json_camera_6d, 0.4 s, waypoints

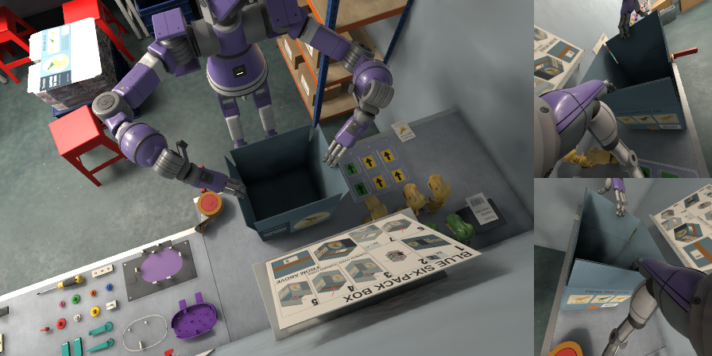R -157 30 1023, 8 34 94, 98 16 -14, 96, tips 15 -36 106, 21 129 107, 4 130 108, -12 132 103. L 257 -111 1039, 8 35 93, 67 -71 21, 96, tips 15 37 106, 21 -130 107, 4 -130 108, -12 -132 103. Base. Camera 2097, -8 -34 -94
{"right": {"position": [-0.157, 0.030, 1.023], "rotation": [0.202, -0.926, 0.319, 0.976, 0.164, -0.142], "gripper": 0.096, "thumb": [0.015, -0.036, 0.106], "index": [0.021, 0.129, 0.107], "middle": [0.004, 0.130, 0.108], "ring": [-0.012, 0.132, 0.103]}, "left": {"position": [0.257, -0.111, 1.039], "rotation": [-0.741, -0.607, 0.288, 0.667, -0.715, 0.212], "gripper": 0.096, "thumb": [0.015, 0.037, 0.106], "index": [0.021, -0.130, 0.107], "middle": [0.004, -0.130, 0.108], "ring": [-0.012, -0.132, 0.103]}, "base": [0.000, 0.000, 0.000]}

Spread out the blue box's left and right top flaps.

{"right": {"position": [-0.217, 0.059, 1.039], "rotation": [0.204, -0.927, 0.315, 0.976, 0.168, -0.139], "gripper": 0.096, "thumb": [0.015, -0.036, 0.107], "index": [0.021, 0.130, 0.107], "middle": [0.004, 0.130, 0.108], "ring": [-0.012, 0.130, 0.105]}, "left": {"position": [0.322, -0.125, 1.061], "rotation": [-0.744, -0.605, 0.283, 0.664, -0.718, 0.209], "gripper": 0.096, "thumb": [0.015, 0.037, 0.106], "index": [0.021, -0.130, 0.107], "middle": [0.004, -0.130, 0.109], "ring": [-0.012, -0.130, 0.105]}, "base": [0.000, 0.000, 0.000]}
